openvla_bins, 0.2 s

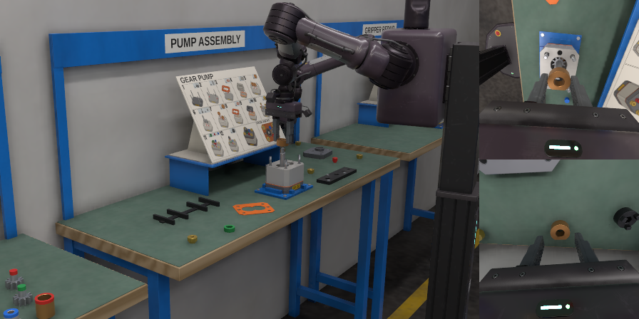R 177 -78 2409, -16 93 33, -47 22 -85, 52. L 139 -68 1881, -1 97 26, -79 -17 59, 38. Base. Camera 1444, 1 -97 -26

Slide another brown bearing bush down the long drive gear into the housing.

128 128 128 128 128 128 120 129 134 131 128 128 128 50 128 128 128
